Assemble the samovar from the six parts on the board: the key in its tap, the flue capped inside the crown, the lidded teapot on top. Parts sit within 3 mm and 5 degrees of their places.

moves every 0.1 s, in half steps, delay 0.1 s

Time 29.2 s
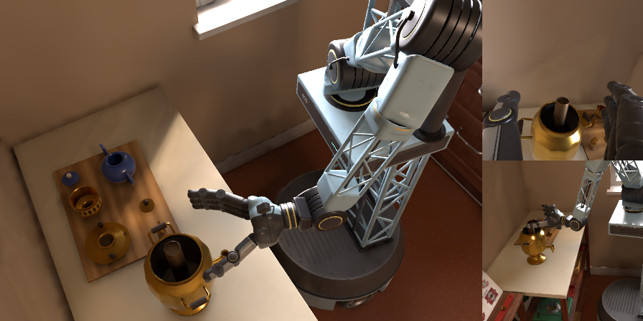C553 R473736372402507480479487597152t500408676i530590678m500590678r470590678e579625406

hold
R500496502
R500488500e500488500
R500478500e500478498
R500468500e500468496
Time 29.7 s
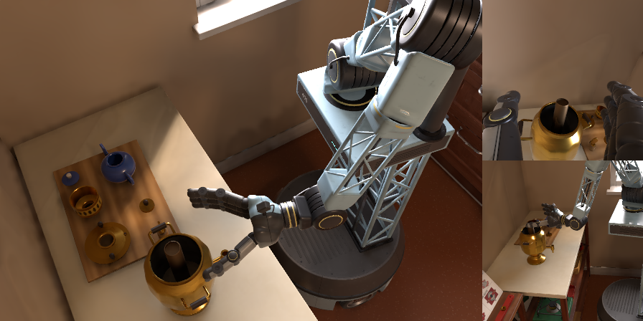C553 R473734372402507480479487597152t500408676i530590678m500590678r470590678e579624407

R500458502e500458502
R500448502e499450508
R500446502e499448510
R500452500e500454504
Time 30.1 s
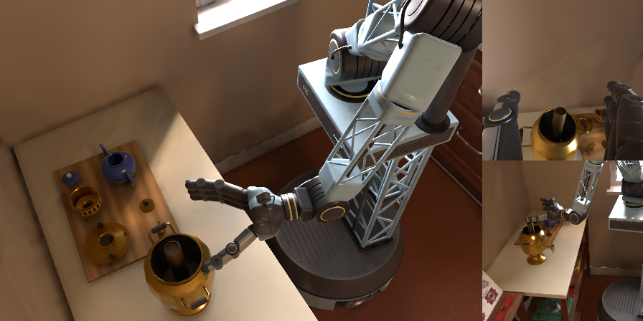C553 R473725372402507480479487597152t500408676i530590678m500590678r470590678e579615407

R500458500e500458500
R500458500e500460500
R500460502e500460498
R500458502e500460498
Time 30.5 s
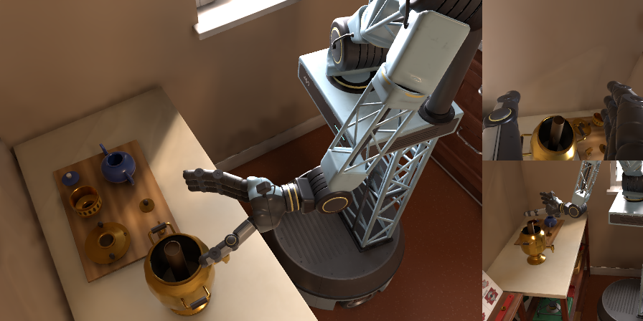C553 R473715372402507480479487597152t500408676i530590678m500590678r470590678e579606408

R500458500e500458500
R500458500e500460500
R500458500e500460500
R500462500e500462496
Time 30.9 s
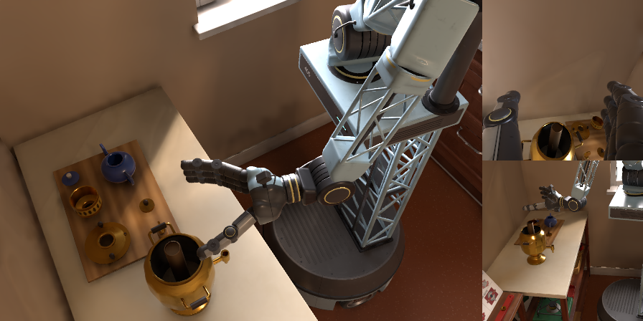C553 R473707372402507480479487597152t500408676i530590678m500590678r470590678e579597408

R500458500e500458500
R500458502e500458500
R500458502e500458500
R500460502e500460498
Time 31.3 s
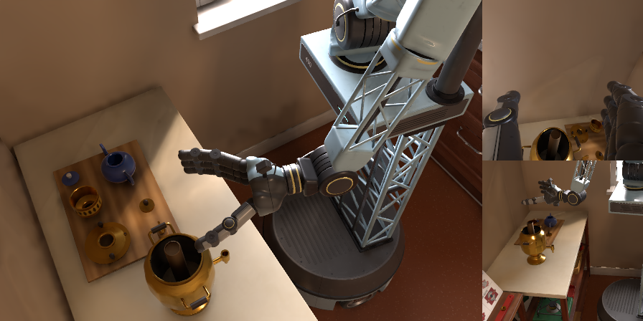C553 R473698372402507480479487597152t500408676i530590678m500590678r470590678e579588408

R498460500e500460498
R500458500e500460498
R500462500e501462494
R500472500e500470488
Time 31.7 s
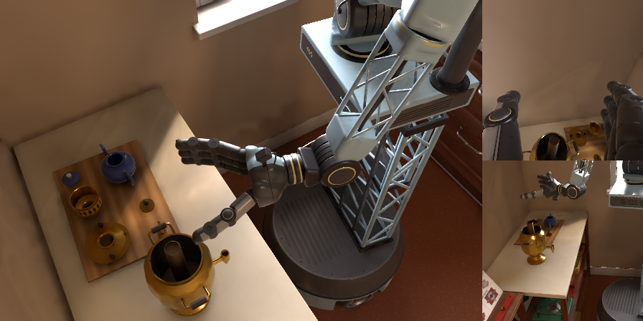C553 R473689372402507480479487597152t500408676i530590678m500590678r470590678e579579408

R500484500e499484490
hold
R500498502
R500498502
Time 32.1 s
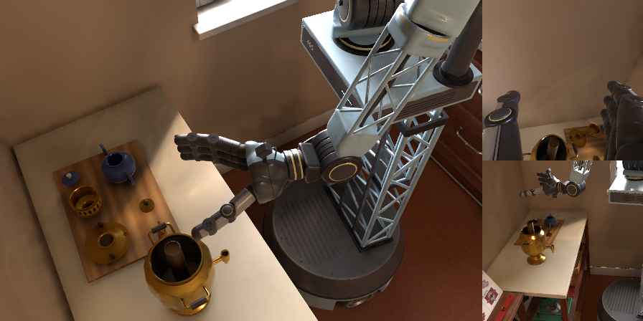C553 R473687372402507480479487597152t500408676i530590678m500590678r470590678e579575406

hold
hold
Rt500495496i500513494m500500499r500500499
Rt500502500i500518491m500488504r500488504
Rt500513505i500518490m500481506r500481506
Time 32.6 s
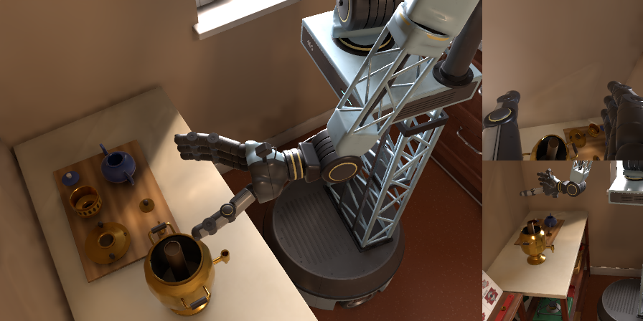C553 R473686372402507480479487597152t500407675i530593677m500590678r470590678e579575406

Rt500517506i500517489m500481505r500481505
Rt500514505i500516488m500484503r500484503
Rt500509502i500514489m500488501r500488501
Rt500507501i500510492m500490500r500490500
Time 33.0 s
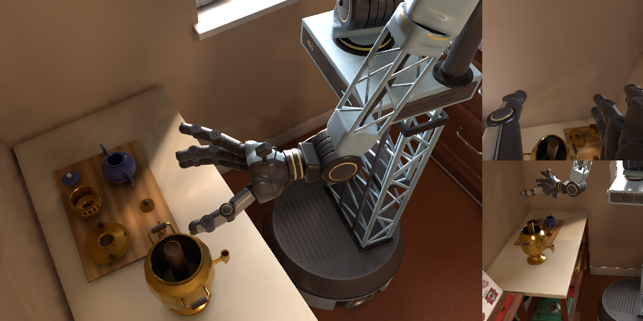C553 R473686372402507480479487597126t500420680i530616664m500569684r470569684e579575406

Rt500506501m500491500r500491500
Rt500507500m500492499r500492499
Rt500507500m500492499r500492499
Rt500508500m500493499r500493499
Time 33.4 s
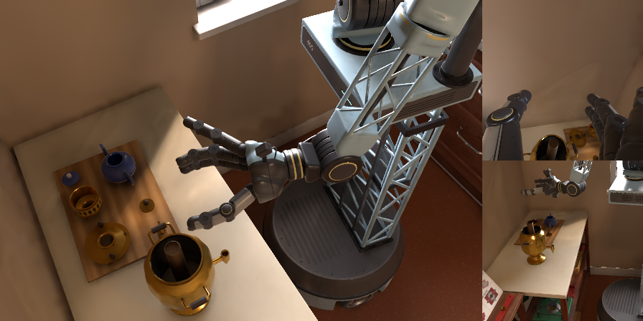C553 R473686372402507480479487597106t500428681i530626655m500557684r470557684e579575406

Rt500509500m500493499r500493499
Rt500509500m500494498r500494498
Rt500509499m500494498r500494498
R498502502t500508499m500495498r500495498
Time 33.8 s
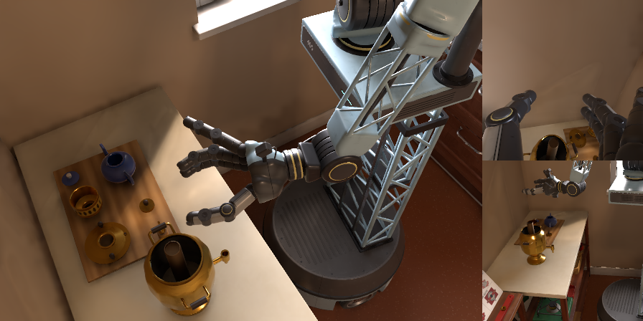C553 R473686372402507480479487597087t500438681i530626655m500548682r470548682e579575406

R496504501t500508499m500494498r500494498
R492508501502500498500t500508498m500494498r500494498
R490510503502500496500t500508498m500496498r500496498
R487510504t500508498
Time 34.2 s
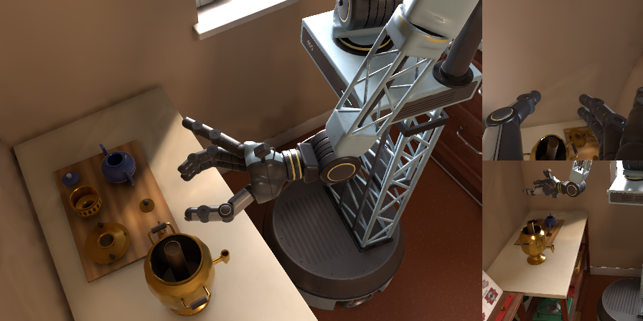C553 R472687372402507480479487597070t500447680i530626655m500541679r470541679e578576406

R487512504502498496500t500508497e478500499
R483516506503498494500t500507497e472500499
R481520508503500494500e472502497
R479522507503500494500e472504495
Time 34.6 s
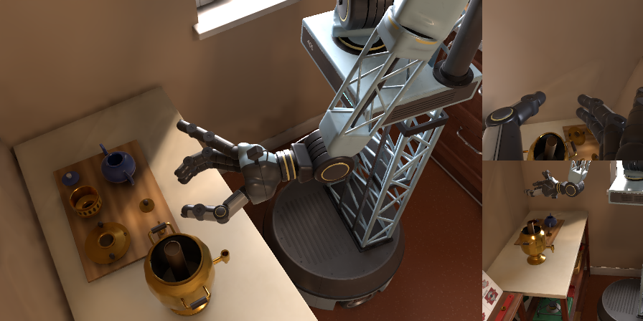C553 R469690373403510479478486597058t500457677i530626655m500539678r470539678e575576405

R479524507505498495500e470504496
R477526509505498493500e468504496
R474528513505498493500e466504498
R474530513503498492500e462504497
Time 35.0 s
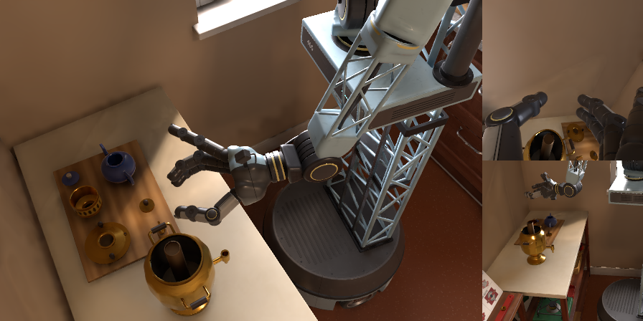C553 R464696374403515479477484596056t500459676i530626656m500539678r470539678e568577404

R474532515503500490500e460504499
R472534517505500489500e458502501
R471536519505498489500e456504500
R471536519505498489500e451506502
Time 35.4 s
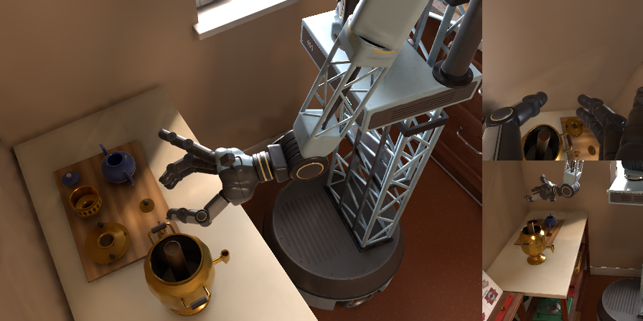C553 R459703377404521480476482595056t500459676i530626656m500539678r470539678e560579403

R473538521505498489500e451506504
R473540523503498488500e449506506
R473542525504498486500e447506507
R473542525504498486500e446506509
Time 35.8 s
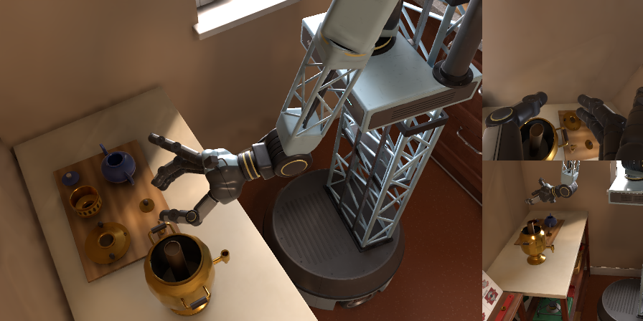C553 R453711381407529479473481594056t500459676i530626656m500539678r470539678e550581403

R474540527504500486500e446506511
R476542527504500486500e446506513
R476540529504498486500e444506515
R478542530504498486500e443506517
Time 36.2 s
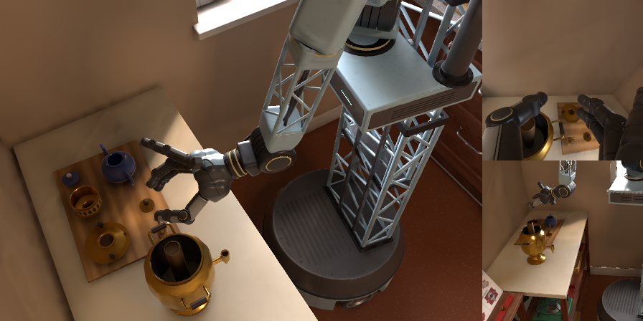C553 R447720387410538480471481594056t500459676i530626656m500539678r470539678e538582404

R480542532504498484500e445506519
R482542532504498484500e445506521
R482540532502500486500e445506523
R484538532502500486500e447508524
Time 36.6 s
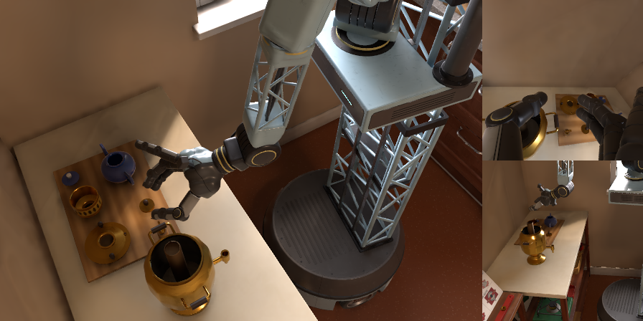C553 R443730393414548480468481593056t500459676i530626656m500539678r470539678e527584408

R486538531502500486500e448506526
R488536531502500486500e450506528
R488536531502498486500e452506528
R490534533500498486500e454506531
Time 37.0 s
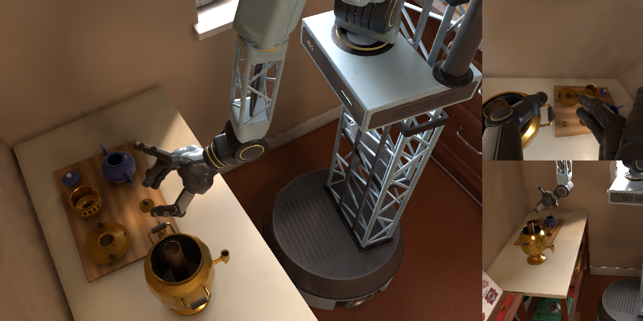C553 R440738400419555481467483593056t500459676i530626656m500539678r470539678e516586412

R492532531500500488500e454506531
R494528530500500488500e458506531
R495526528500500488500e460504529
R495526526500500488500e462504530
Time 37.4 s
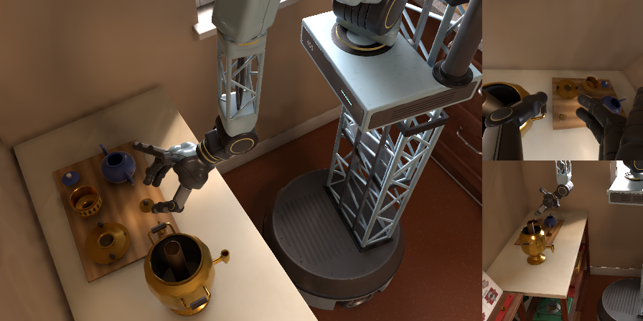C553 R438745406424562481465486593056t500459676i530626656m500539678r470539678e506588418

R495524526499498490500e464506530
R497524524499498490500e468506530
R499520522499500492500e470504529
R499518520499500492500e472504527
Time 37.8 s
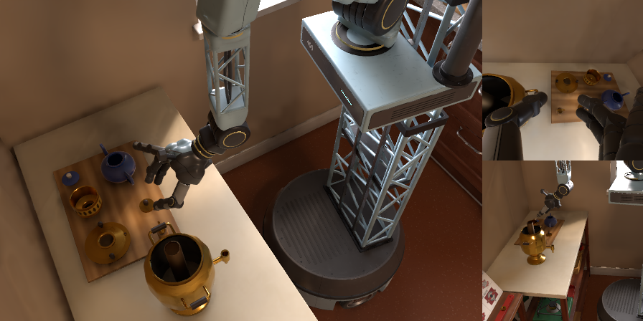C553 R437751411429568481464489593056t500459676i530626656m500539678r470539678e499589424

R499516520501500492500e475504523
R498516516501500492500
R498512514499500494500
R500510512499500496500
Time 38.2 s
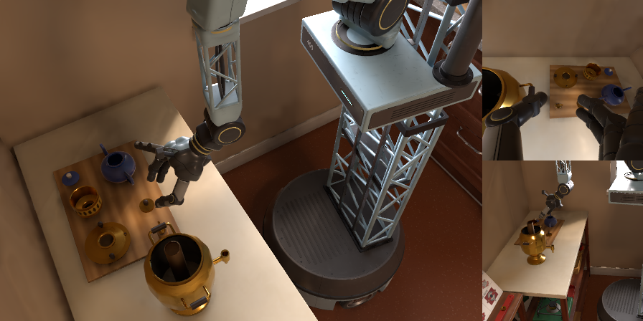C553 R437754415433572481464490593056t500459676i530626656m500539678r470539678e494590428

R500508512499500496500
R501508510
R499506508500500496500
R500504504
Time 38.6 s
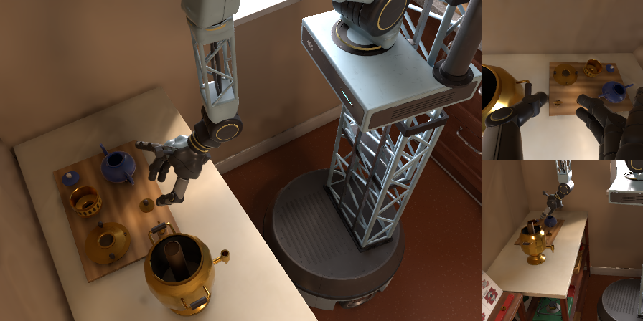C553 R437756418435573480463492593056t500459676i530626656m500539678r470539678e491591431

R500500502
hold
hold
R500518500
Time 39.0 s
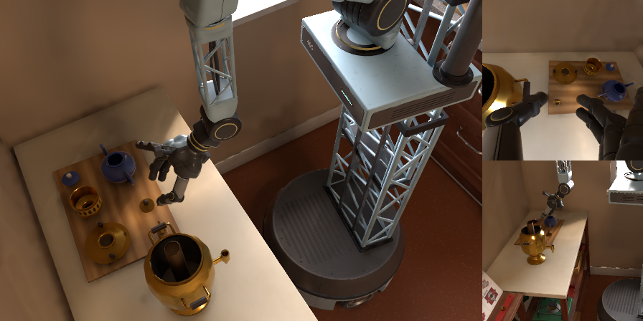C553 R437757418436574481463492593056t500459676i530626656m500539678r470539678e491591432

R500538500
R500562500498498500500
R500580500
R502596502
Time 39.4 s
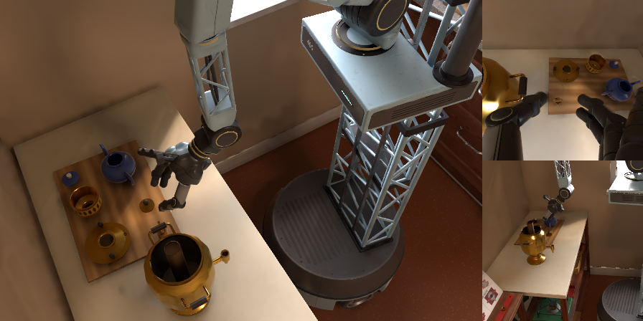C553 R437766418436574480463493592056t500459676i530626656m500539678r470539678e486598430

R500602502
R502596502
R502582502e470588478
R502560500
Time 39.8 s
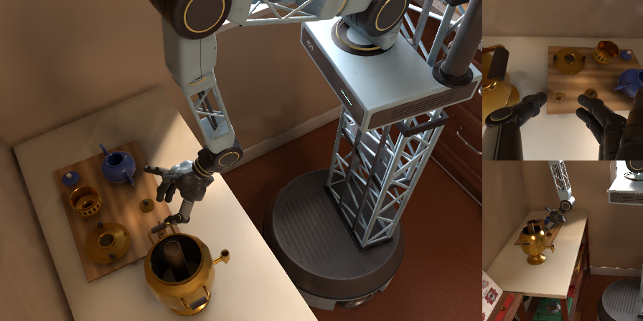C553 R437787418436574480463493592056t500459676i530626656m500539678r470539678e475619425

R502540498
R500518500
R500506502
hold
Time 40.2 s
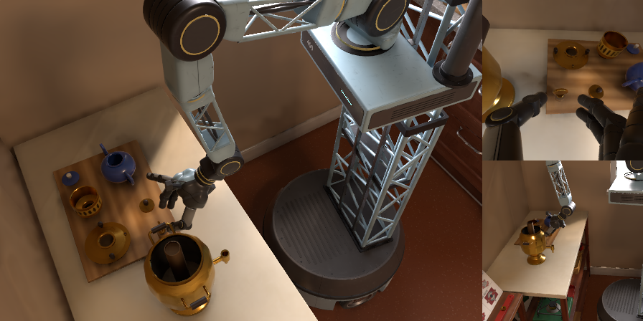C553 R437795418436574480463493592056t500459676i530626656m500539678r470539678e472629423

hold
R489514495500498500500
R479528491500496500500
R475538489500496500500
R479540491
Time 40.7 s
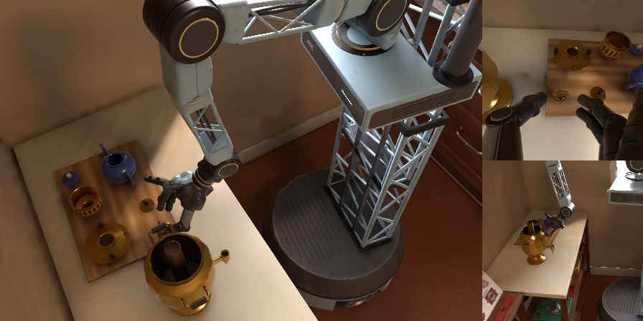C553 R434797417436574479461493592056t500459676i530626656m500539678r470539678e470632423

R485538494500498500500
R490532497
R496518498
hold
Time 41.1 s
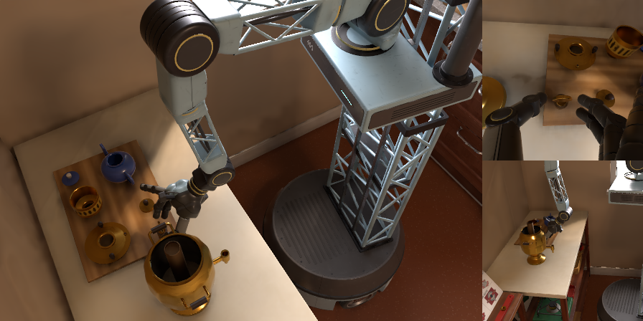C553 R431805416436574478460493591056t500459676i530626656m500539678r470539678e468640423

hold
hold
Rt500510500m500492500
Rm500495502
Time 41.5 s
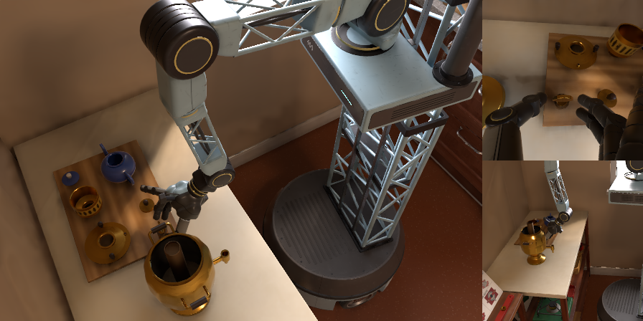C553 R431806415437574478460493591056t500460676i530626656m500538678r470539678e468640423

Rm500495502
Rm500494501
Rm500492500
Rm500491500
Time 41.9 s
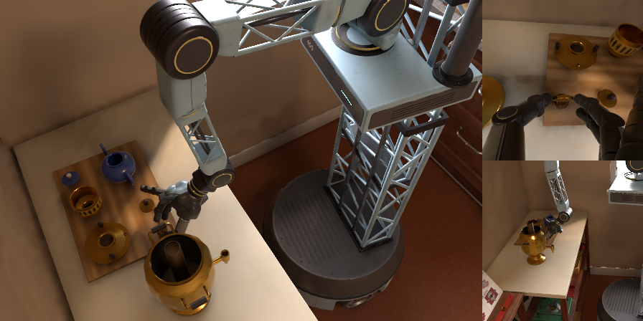C553 R431806415437574478460493591039t500469676i530626656m500531680r470539678e468640423

Rm500491499
Rm500491499
Rt500503499m500491498
Rt500505499
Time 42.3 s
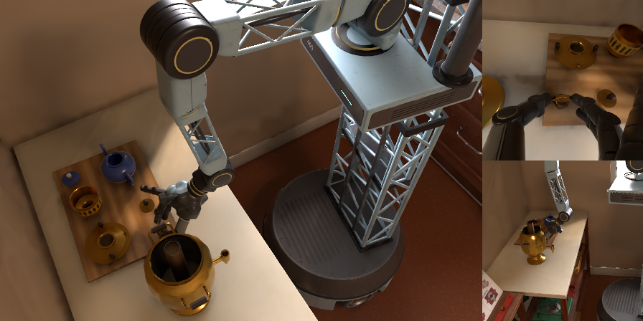C553 R431806416436574478460493591034t500468676i530626656m500526680r470539678e468640423

Rt500506498
Rt500507498
R500498500t500508498
R500484500e506484497
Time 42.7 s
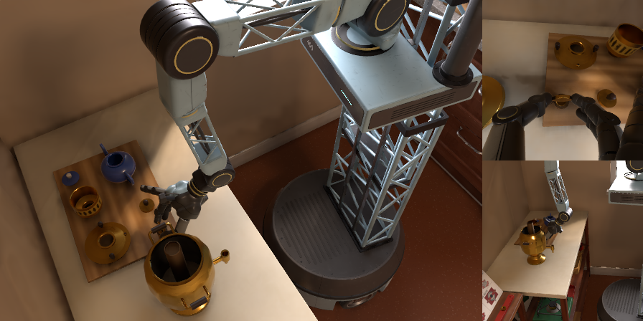C553 R431806416437574478460493591033t500469676i530626656m500526680r470539678e468640423

R500466500e510466499
R500452500e514452502
R502446500
R510442499
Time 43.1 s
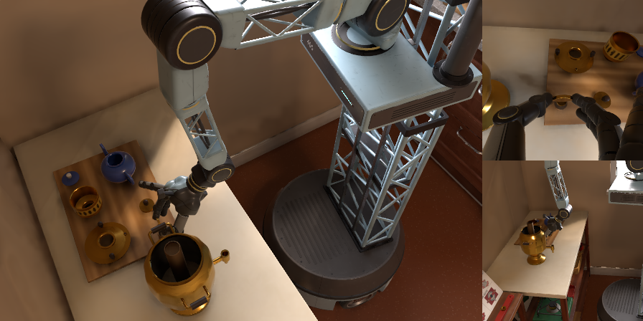C553 R431799415436574478460493591033t500470676i530626656m500527681r470539678e470634423

R525442497
R551450492
R578460490500498500500
R595468486e539476465
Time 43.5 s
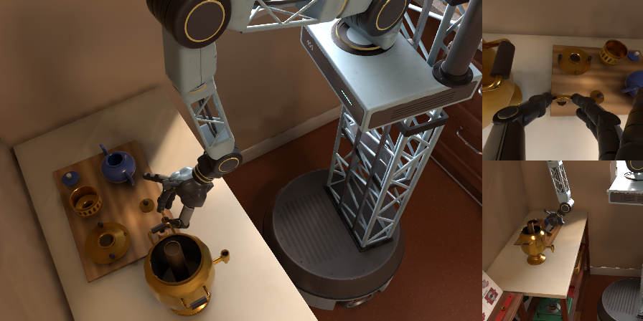C553 R439788414437574478460493591033t500470676i530626656m500527681r470539678e474622423

R597468486500498500500e543478459
R598468486e546480457
R599468484e545482461
R597470478500498500500e550484458
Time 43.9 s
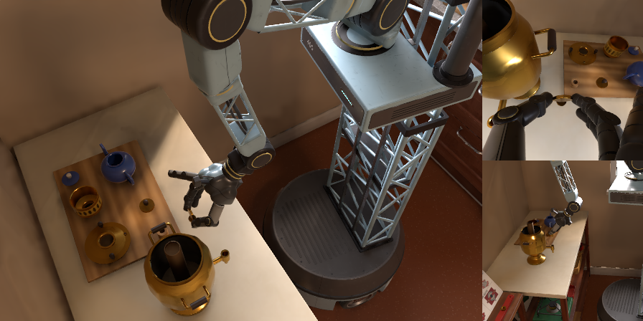C553 R460781411437574476458493591033t500470676i530626656m500527681r470539678e483617416

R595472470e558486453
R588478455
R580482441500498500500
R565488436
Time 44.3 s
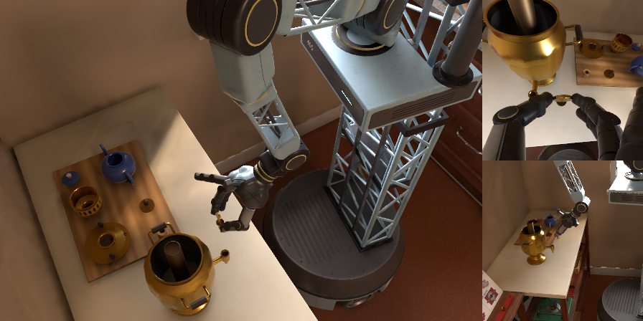C553 R479775404437574476457493590033t500470676i530626656m500527681r470539678e495613406

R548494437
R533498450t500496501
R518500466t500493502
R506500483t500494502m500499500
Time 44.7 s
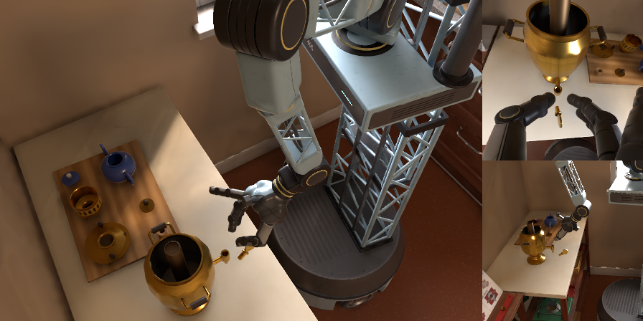C553 R489774392438574475457493590022t500473675i530626656m500518678r470539678e505611399

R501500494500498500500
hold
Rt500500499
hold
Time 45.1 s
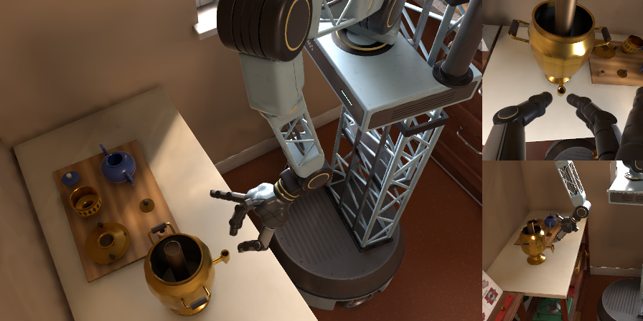C553 R490774390438574475456493590025t500469676i530626656m500518678r470539678e506611398

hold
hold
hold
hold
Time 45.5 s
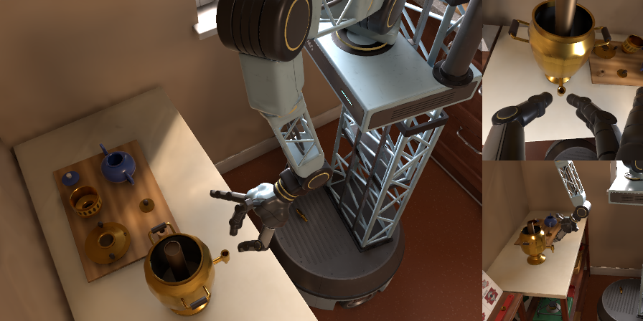C553 R490774390438574475456493590025t500469675i530626656m500517678r470539678e506611398

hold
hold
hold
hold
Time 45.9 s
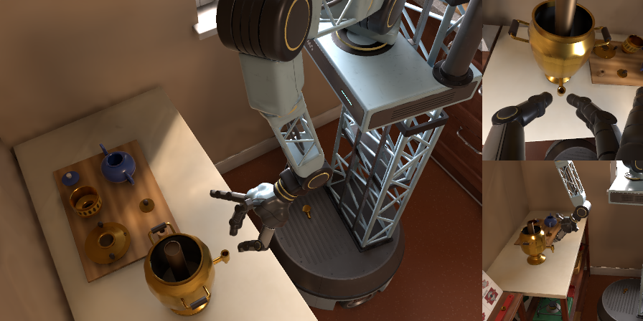C553 R490774390438574475456493590025t500469675i530626656m500517678r470539678e506611398

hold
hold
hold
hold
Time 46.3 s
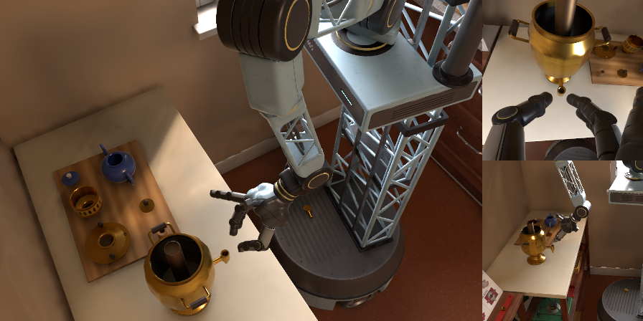C553 R490774390438574475456493590025t500469675i530626656m500517678r470539678e506611398

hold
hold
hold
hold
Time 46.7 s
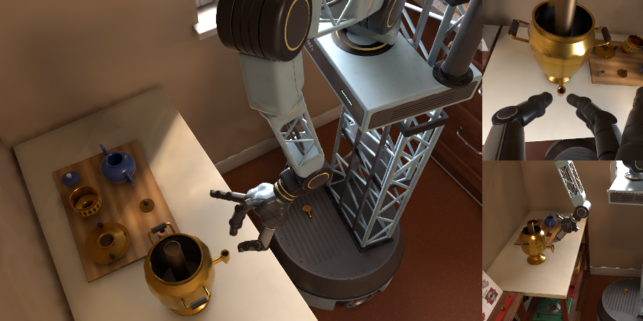C553 R490774390438574475456493590025t500469675i530626656m500517678r470539678e506611398

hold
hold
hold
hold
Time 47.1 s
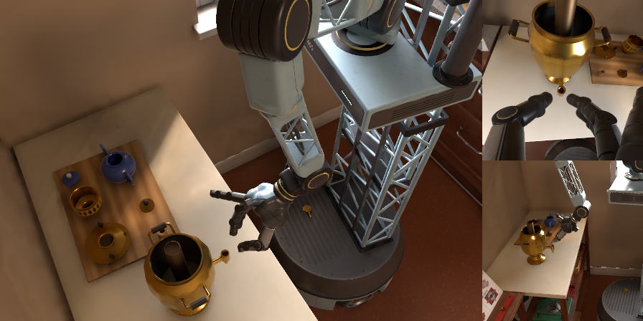C553 R490774390438574475456493590025t500469675i530626656m500517678r470539678e506611398

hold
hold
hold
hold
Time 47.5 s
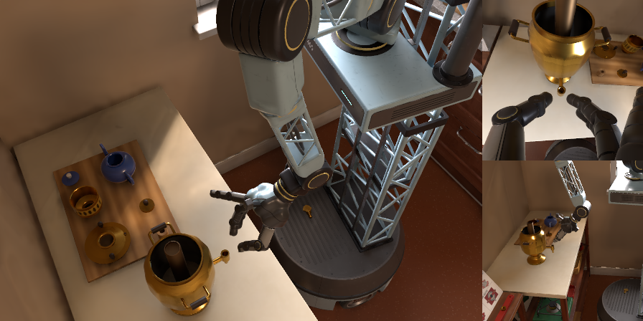C553 R490774390438574475456493590025t500469675i530626656m500517678r470539678e506611398

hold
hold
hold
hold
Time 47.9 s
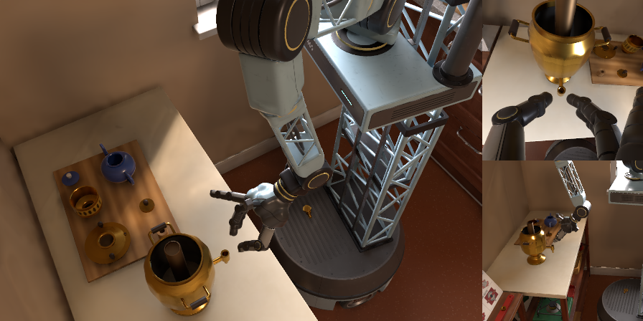C553 R490774390438574475456493590025t500469675i530626656m500517678r470539678e506611398

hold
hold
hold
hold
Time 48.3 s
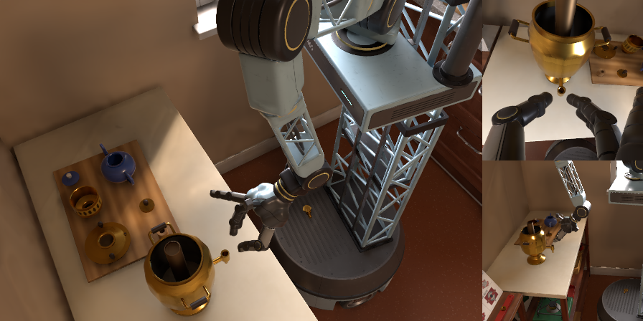C553 R490774390438574475456493590025t500469675i530626656m500517678r470539678e506611398

Rt500499501m500501500r500502500
Rt500488505m500514504r500514502
Rt500467507i500499501m500539507r500544501
Rt500453503m500556502r500564491
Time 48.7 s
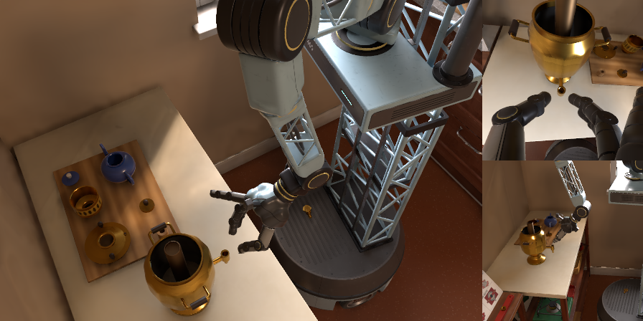C553 R490774390438574475456493590040t500463678i530626656m500526681r470548680e506611398

Rt500452496m500557495r500559483
Rt500466494i500499501r500536484
Rr500520487
Rt500491497r500513490
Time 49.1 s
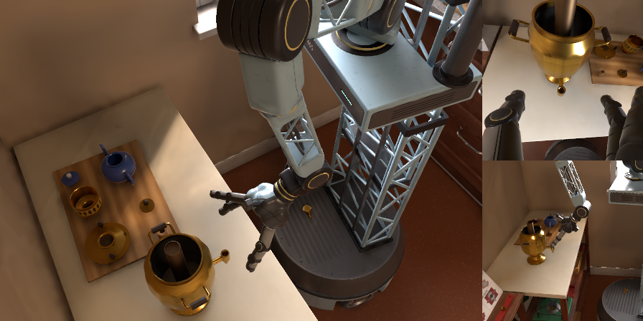C553 R490774390438574475456493590152t500412678i530625657m500587679r470614665e506611398

hold
Rt500499499
Re494502503
Re476506513
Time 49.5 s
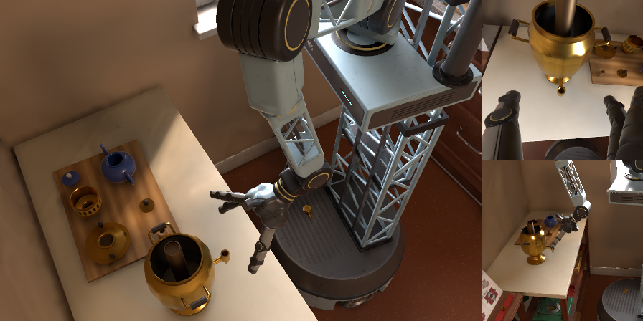C553 R490774390438574475456493590152t500408676i530625657m500590679r470625657e506611398

R500500500e461508523
Rt500499500e454512529
Re454514531
Re454514532
